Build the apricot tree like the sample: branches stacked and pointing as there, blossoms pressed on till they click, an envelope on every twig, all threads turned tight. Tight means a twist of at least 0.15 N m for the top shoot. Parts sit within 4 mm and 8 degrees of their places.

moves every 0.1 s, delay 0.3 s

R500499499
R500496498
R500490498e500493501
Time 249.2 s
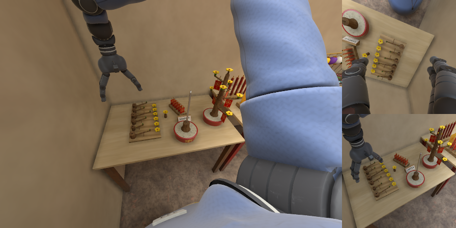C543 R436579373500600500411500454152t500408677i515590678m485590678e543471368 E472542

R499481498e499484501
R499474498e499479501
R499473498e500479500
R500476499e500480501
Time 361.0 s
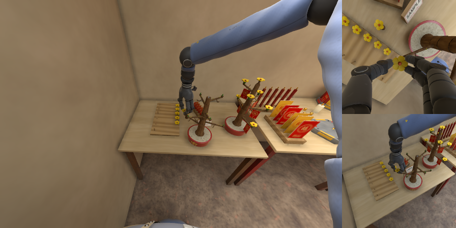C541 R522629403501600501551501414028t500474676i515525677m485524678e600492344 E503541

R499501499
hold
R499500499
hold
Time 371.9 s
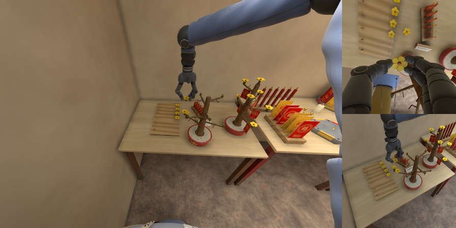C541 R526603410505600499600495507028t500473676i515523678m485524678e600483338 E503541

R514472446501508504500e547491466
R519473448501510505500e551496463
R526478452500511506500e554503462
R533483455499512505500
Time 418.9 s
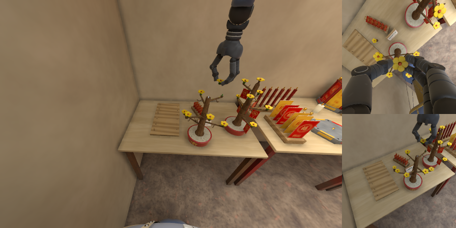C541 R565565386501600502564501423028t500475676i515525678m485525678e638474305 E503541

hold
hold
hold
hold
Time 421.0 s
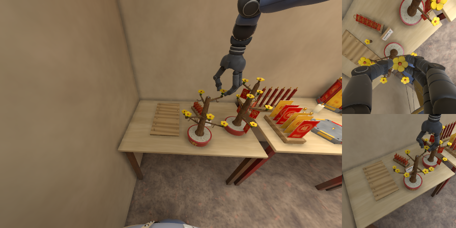C541 R569579384500600501560500420027t500475676i515524678m485525678e638470301 E503541

R499500499
R499493498
R498485498
R497478497500499500500
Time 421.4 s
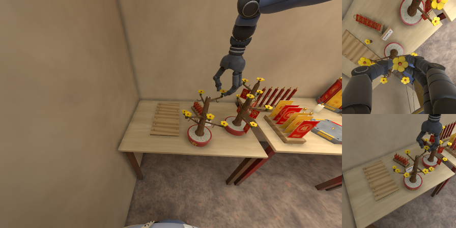C541 R569579384501600501560500420027t500475676i515524678m485525677e638470301 E503541

R496474496500498500500
R495472495500497500500e493486492
R495473495499496500500e492486493
R496481497
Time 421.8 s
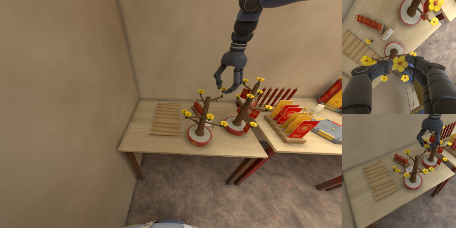C541 R569573383500600501561500421027t500475676i515524678m485525678e637467298 E503541

hold
hold
hold
R499498498
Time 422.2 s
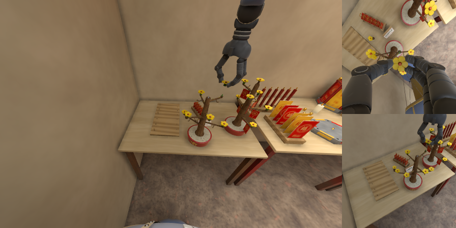C541 R567565382500600500564500423027t500475676i515524678m485525678e635464296 E503541

hold
R499505499503501498500
R500517501506502495500
R501524501508502493500
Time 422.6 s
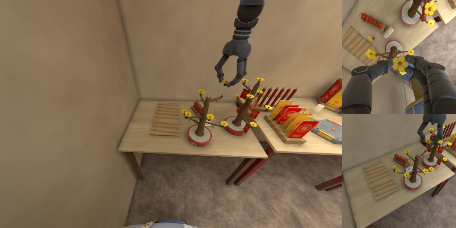C541 R567565382500600500564500423027t500475676i515524678m485525678e635464296 E503541

R501525501508502493500
R501520500507502495500
R500514499
R500510499e502505502
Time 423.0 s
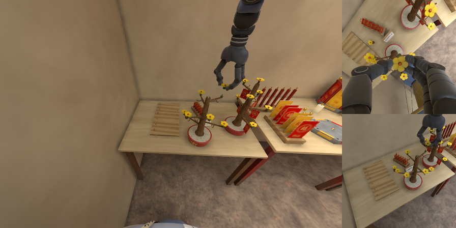C541 R568573383507599508562502422027t500475676i515524678m485525678e635465298 E503541

R499509499
R498506499
hold
hold
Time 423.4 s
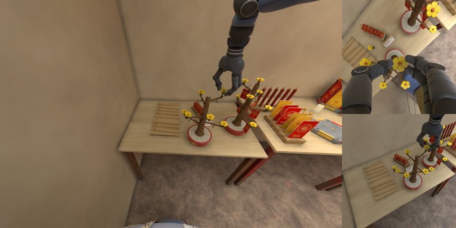C541 R569579384511599513561503421027t500475676i515524678m485525678e635467299 E503541

hold
R499503499
R499507499
R499508499
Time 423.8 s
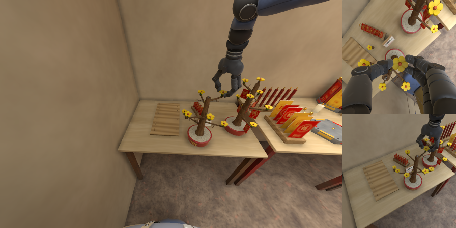C541 R569580384511599513561504421027t500475676i515524678m485525678e636467300 E503541

R499506499
R499506498
hold
R498500499
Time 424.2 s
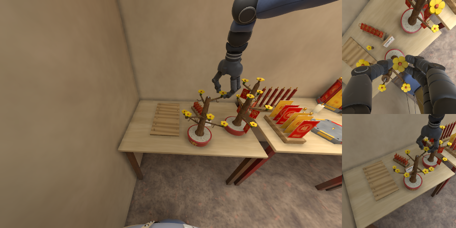C541 R569583384511599513561504421027t500475676i515524678m485524677e636468301 E503541

R498496499
R498494499
R499493498
R499494498
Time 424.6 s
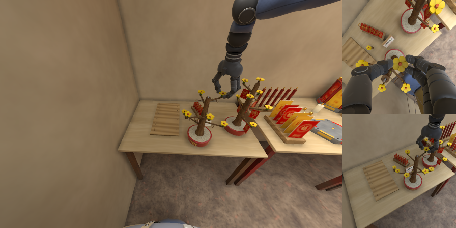C541 R569582384511599513561504421027t500475676i515525678m485525677e636468301 E503541

hold
hold
hold
hold
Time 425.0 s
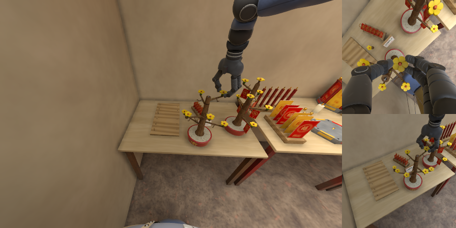C541 R569581383511599513561504421027t500475676i515524678m485525677e636468300 E503541

R499501499
R499504499
hold
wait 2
R498498499t500506498i500495498m500496499
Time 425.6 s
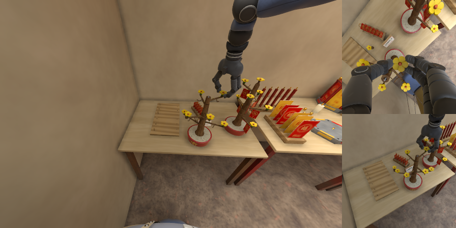C541 R569582384511599513561504421027t500475676i515525678m485525677e636468301 E503541

R498497499t500500499i500499500m500499500
R499497499t500498500i500501500m500501500
Rt500498500i500503500m500503500
Rt500498500i500504500m500504500
Rt500498500
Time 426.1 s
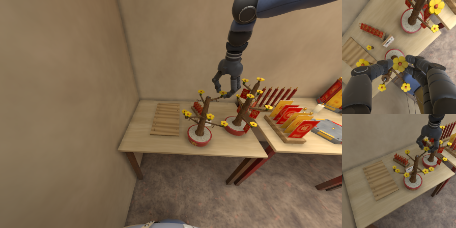C541 R569582384511599513561504421029t500473676i515525678m485525678e636468300 E503541

Rm500501500
Rt500498500i500501500m500501500
Ri500501500
R498499500
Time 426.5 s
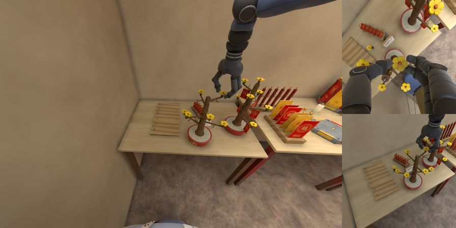C541 R569581384511599513561504421036t500470676i515529678m485529678e636468300 E503541

hold
hold
hold
R499483498e499493494
R499470499e497487489
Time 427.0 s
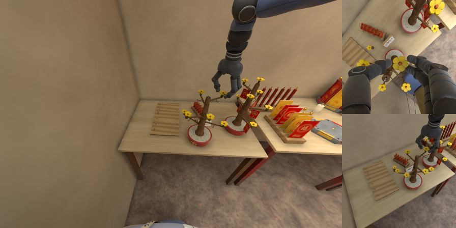C541 R569582384511599513561504421038t500469676i515530678m485529678e636468301 E503541

R498474498
hold
R500499500
hold
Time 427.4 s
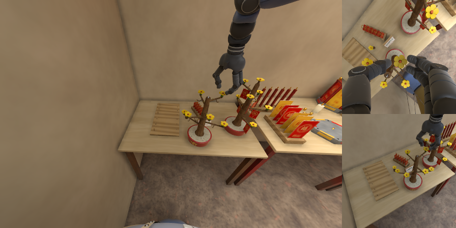C541 R569574384510599513561504421038t500469676i515530678m485529678e635464297 E503541

B499500500
R498498498 B493497496
B482493490
B468488484
